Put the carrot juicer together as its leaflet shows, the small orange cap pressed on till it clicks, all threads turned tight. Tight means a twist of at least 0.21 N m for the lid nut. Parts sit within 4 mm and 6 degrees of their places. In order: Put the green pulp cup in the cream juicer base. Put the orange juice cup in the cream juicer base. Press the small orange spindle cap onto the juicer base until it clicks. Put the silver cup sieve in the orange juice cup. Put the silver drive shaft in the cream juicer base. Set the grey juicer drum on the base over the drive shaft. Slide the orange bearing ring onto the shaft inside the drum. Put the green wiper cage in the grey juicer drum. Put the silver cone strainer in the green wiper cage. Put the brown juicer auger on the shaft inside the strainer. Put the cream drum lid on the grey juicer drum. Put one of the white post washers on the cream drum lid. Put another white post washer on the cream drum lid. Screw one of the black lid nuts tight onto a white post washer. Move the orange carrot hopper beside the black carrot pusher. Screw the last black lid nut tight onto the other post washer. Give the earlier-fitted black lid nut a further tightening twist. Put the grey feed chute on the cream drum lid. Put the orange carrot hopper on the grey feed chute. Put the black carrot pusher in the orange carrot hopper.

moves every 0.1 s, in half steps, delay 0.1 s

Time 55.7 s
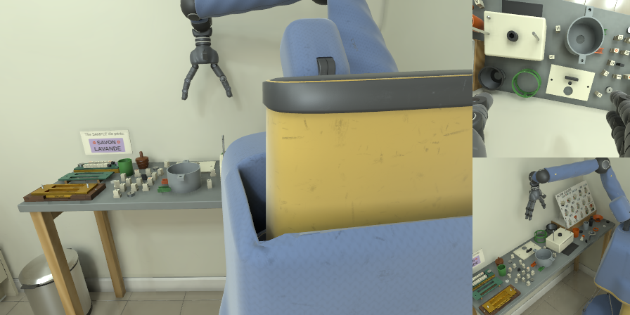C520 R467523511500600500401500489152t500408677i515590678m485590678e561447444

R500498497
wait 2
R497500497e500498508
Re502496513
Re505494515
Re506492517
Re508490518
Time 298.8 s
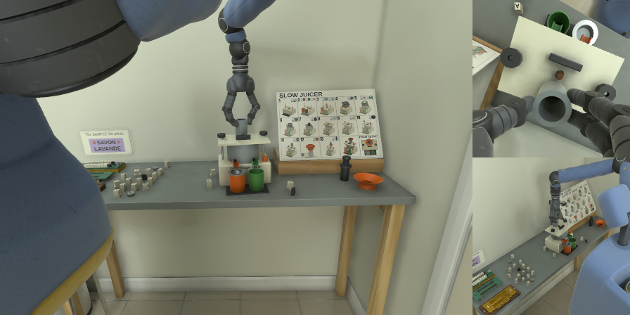C520 R502549495500600499407499463039t500468677i515529677m485530677e548431402

hold
R496504499499500499500
R494498497498500493500
R493492499497500489500
R493496499498500490500
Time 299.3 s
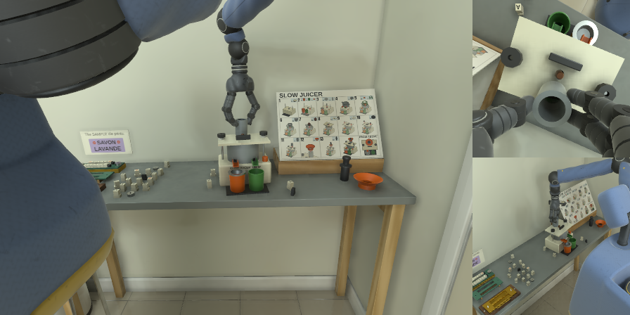C520 R502549496502600498407501463039t500468677i515529677m485530678e547431403

R496500499
R497500497500500497500
hold
R496496496
hold
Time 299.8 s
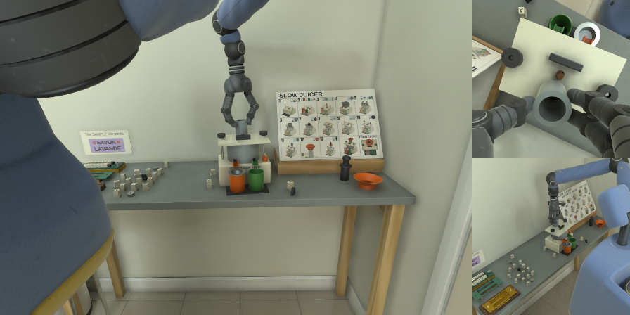C520 R502549496505600497407504463039t500468677i515530677m485530678e544430405

R497496497
R500496497
hold
hold
R497498500
hold
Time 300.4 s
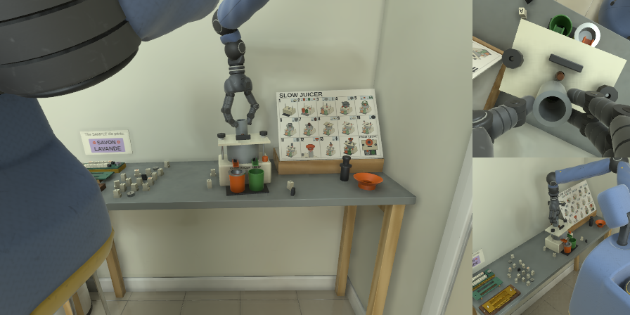C520 R502549495505600497407504463039t500468677i515530677m485530678e544430404

R497496500
R497496500
R496500499
R497506497
hold
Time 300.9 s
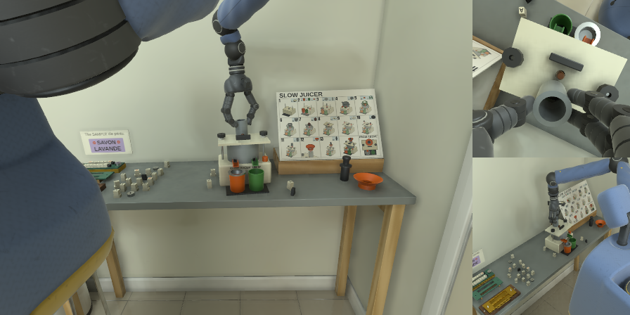C520 R502550496505600497407504463039t500468677i515530677m485530678e544430405

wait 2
Rt500512497i500492498m500491498
Rt500504499i500497499m500497499
R497500497t500499500i500501500m500501500
Rt500498500i500502500m500502500
Rt500497500i500503500m500503500
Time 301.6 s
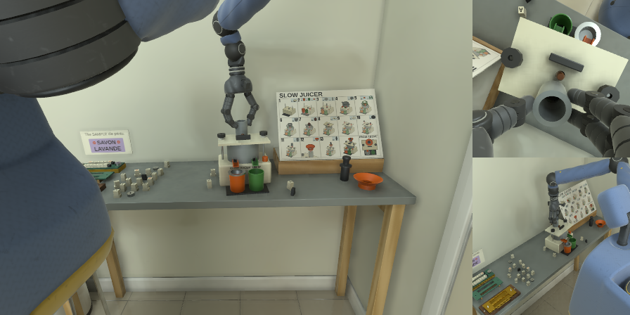C520 R502550496505600497407504463041t500467677i515530677m485531678e544431405

Rt500496500i500504500m500504500
Rt500496500i500505500m500505500
Ri500503501
Rm500502500
hold
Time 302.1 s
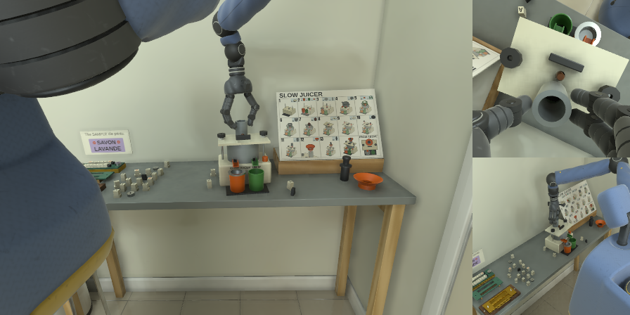C520 R502551495505600497407504463052t500462677i515536678m485536678e544431405

R499494499
R499478499
R497456497
R503430494e492466488
R514422488501500496500t500505500i500495500m500495500
R544448475504500490500t500513500i500487500m500488500
